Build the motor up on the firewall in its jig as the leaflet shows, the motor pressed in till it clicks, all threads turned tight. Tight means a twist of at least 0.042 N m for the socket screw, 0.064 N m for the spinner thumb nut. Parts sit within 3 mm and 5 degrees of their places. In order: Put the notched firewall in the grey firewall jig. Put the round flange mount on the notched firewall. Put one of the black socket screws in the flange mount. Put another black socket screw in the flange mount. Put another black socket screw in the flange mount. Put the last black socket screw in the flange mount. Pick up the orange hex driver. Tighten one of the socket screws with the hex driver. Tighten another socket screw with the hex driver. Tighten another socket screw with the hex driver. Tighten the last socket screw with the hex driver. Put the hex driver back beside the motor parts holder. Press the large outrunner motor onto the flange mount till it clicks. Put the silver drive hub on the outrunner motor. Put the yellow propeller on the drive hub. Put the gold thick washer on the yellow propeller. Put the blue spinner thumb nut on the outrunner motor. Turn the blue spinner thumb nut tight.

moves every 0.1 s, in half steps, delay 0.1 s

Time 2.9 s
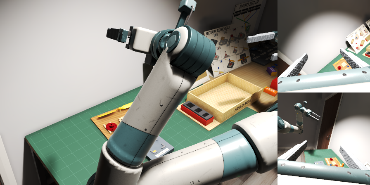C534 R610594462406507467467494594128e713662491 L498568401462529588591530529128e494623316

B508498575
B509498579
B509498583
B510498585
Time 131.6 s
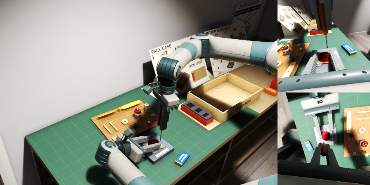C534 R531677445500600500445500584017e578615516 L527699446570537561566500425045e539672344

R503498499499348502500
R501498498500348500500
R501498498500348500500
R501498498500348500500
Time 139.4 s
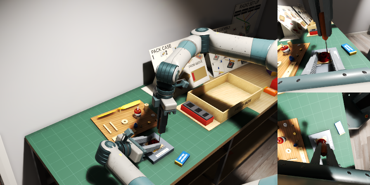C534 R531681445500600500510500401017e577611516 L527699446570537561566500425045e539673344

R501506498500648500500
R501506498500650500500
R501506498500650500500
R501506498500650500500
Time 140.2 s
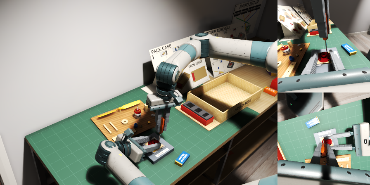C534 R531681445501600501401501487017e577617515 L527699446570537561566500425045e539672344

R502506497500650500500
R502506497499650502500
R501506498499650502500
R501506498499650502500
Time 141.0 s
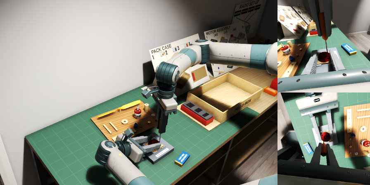C534 R531681446500600500486500599017e579624514 L527699446570537561566500425045e539672344

R501506496500648500500
R499506497500648500500
R499506497499650502500e503506499
R501506498499650502500
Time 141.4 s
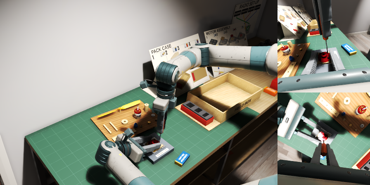C534 R531681445501600501559499581017e579628513 L527699446570537561566500425045e539672344

R501504498499650502500e503504499
R501504498500650500500
R499504497500642500500
R499504497500606500500
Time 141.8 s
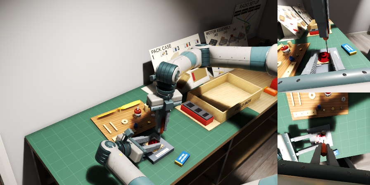C534 R531681445501600500599499516017e579629513 L527699446570537561566500425045e539672344

R501504498500564500500
hold
hold
hold
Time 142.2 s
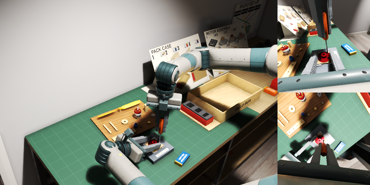C534 R531681445501600500598499480017e580631512 L527699446570537561566500425045e539672344

hold
R501504498500486500500
R501504498500472500500
R501502498500472500500
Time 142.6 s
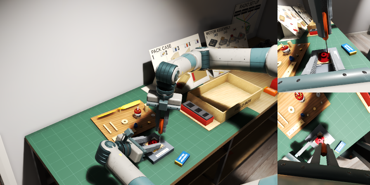C534 R531681445501600500598499482017e580630512 L527699446570537561566500425045e539672344

R501498498
R501492498
R501486498
R501474498e492476504
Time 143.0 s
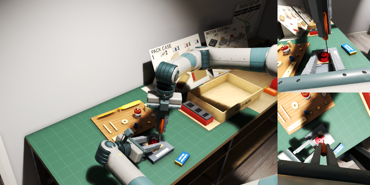C534 R531681445501600500600499492017e579630512 L527699446570537561566500425045e539672344

R501468498500496500500e490462508
R504472498500484500500e491452511
R508482496500462500500e493460510
R505492496499426502500e497470508
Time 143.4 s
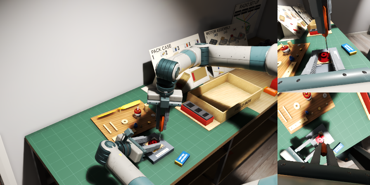C534 R531677445501600500600499496017e578623514 L527699446570537561566500425045e539672344

R505498496499392502500e497476505
R501498498499366502500
R501498498499354502500
R501498498500350500500
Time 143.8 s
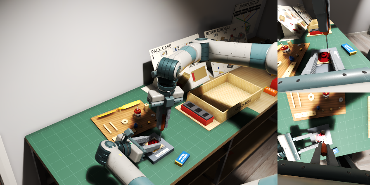C534 R531677445500600500582500557017e578620515 L527699446570537561566500425045e539672344

R503498499500348500500
R501498498500348500500
R501498498499348502500
R501498498499348502500
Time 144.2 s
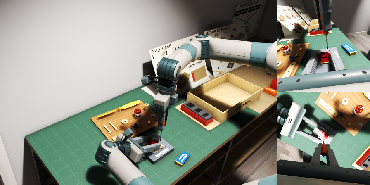C534 R531677445501600500526500597017e577617515 L527699446570537561566500425045e539672344

R501498498499348502500
R503498499500346500500
R503498499500346500500e496478502
R501498498500346500500
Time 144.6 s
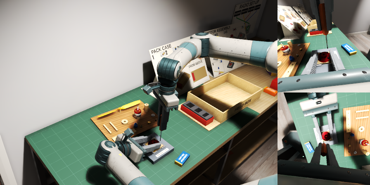C534 R531677445500600500448500585017e577614516 L527699446570537561566500425045e539673344

R501498498498346499500
R502498497498346499500
R501498498498346499500
R501498498499348502500
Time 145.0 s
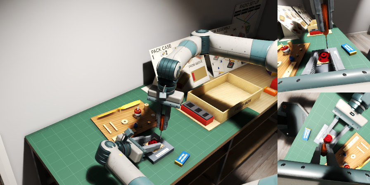C534 R531677445501600500402501521017e577611516 L527699446570537561566500425045e539673344

R501498498499348502500
R501498498499348502500e497482501
R501498498500346500500
R501498498500346500500
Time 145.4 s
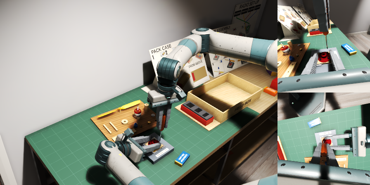C534 R531677445500600500417500444017e577609517 L527699446570537561566500425045e539673344

R501498498500346500500
R502498497500346500500
R503498499499346502500
R501496498499346502500
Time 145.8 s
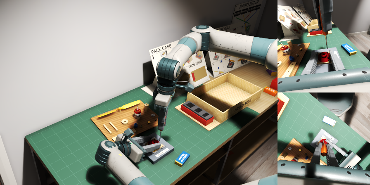C534 R531677445501600500483500401017e576607516 L527699446570537561566500425045e539673344

R501498498499354502500e499484502
R501498498500392500500
R501498498500436500500
R501498498
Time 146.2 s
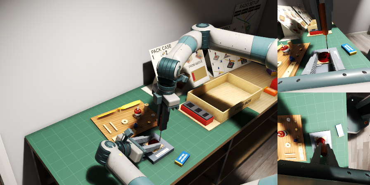C534 R531677445500600500552499414017e576605517 L527699446570537561566500425045e539672344

hold
hold
hold
R502504501
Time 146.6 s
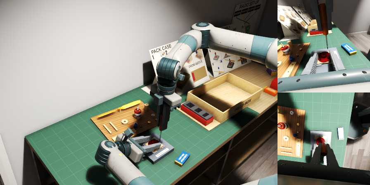C534 R531677445501600500558499418017e576605517 L527699446570537561566500425045e539672344

R499510504
R499516504
R499518502
R500516500
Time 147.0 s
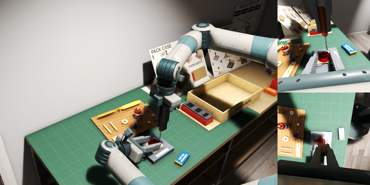C534 R531679446501600500558499418017e577606517 L527699446570537561566500425045e539672344

R501514498
R501512498
R501510498
R501508498
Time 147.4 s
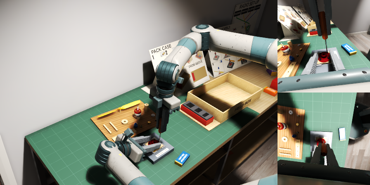C534 R531681446501600499558499418017e577607517 L527699446570537561566500425045e539672344

R501506498
R501504498502498501500
R499504497502506501500
R499504497502542501500
